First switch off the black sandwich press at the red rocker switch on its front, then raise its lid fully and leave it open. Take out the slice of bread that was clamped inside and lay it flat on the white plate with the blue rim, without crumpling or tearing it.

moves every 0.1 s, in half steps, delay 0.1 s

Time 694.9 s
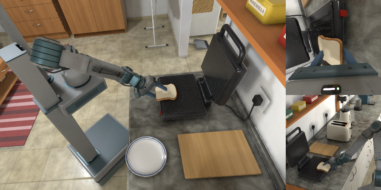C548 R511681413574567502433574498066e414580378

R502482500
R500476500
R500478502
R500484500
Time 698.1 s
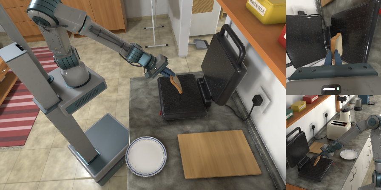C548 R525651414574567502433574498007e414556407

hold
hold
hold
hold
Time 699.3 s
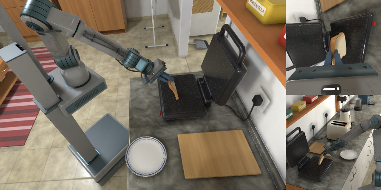C548 R520651400575566502434575499007e407558399

R464500398500500498500
R465500400
R465500400
R465500400500500498500
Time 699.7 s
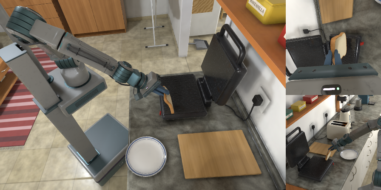C548 R513651380575566502434575498007e398562391

R465500400
R464500398
R465500400500502498500
R466506405
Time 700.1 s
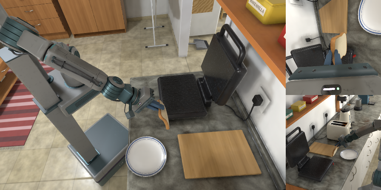C548 R507652362576565502435576498007e393566386

R467514409
R471522417
R475530424
R475538434
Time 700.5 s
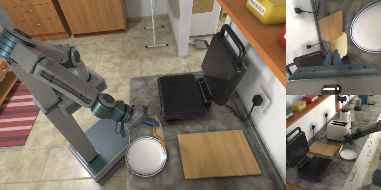C548 R500656342576565502435576499007e388574379

R479542439
R481542447
R485534456
R490520476
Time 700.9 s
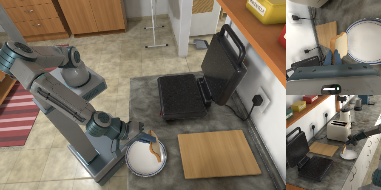C548 R496664331576565502435576499007e387582372

hold
hold
hold
hold
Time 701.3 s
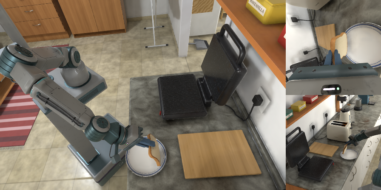C548 R496665330576565501435576499007e387582372

hold
hold
R500500500
hold
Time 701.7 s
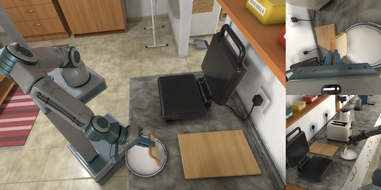C548 R496665330576565501435576499007e387582372

hold
hold
hold
Re512490507
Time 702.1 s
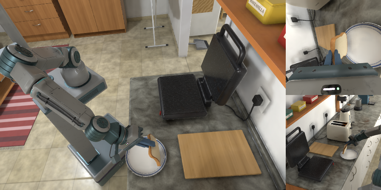C548 R496665330576565501435576499007e387582372

Re526480514
Re533476518
Re536476520
Re539476523
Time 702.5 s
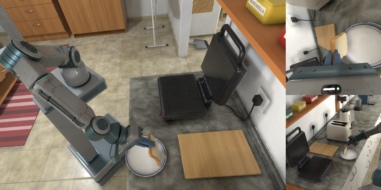C548 R496665330576565501435576499007e393578375

Re543478524
Re545480524
Re546480526
Re547482525
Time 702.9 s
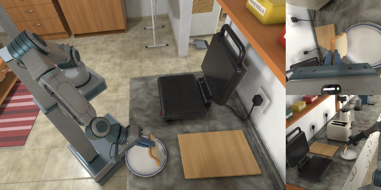C548 R495665330576565501435576499007e402574380

R499510504e535492516
R497526511e515504501
R480538511e491510488
R460536506e476508485
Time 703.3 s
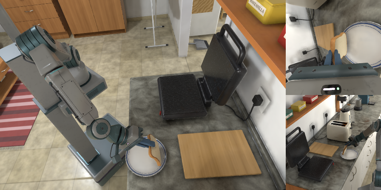C548 R494669332576565501435576499007e405573381

R447536503e468508485
R445536501e467512483
R451542500e470516481
R456548498e474522478
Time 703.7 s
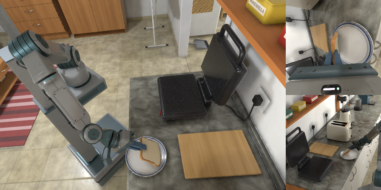C548 R484677332576565501435576499007e399575378

R467548498e480526476
R475542500e485526479
R484536500e489522482
R490534500500500500517e494522483
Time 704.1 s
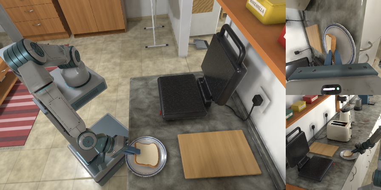C548 R478686332576565501435576499007e395580374

R494524500
hold
hold
hold
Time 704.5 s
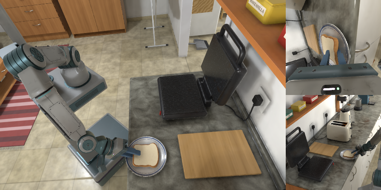C548 R477689332576564501436576499024e394582372

hold
R485496499
R471488499
R459478500
R459466500500498500507
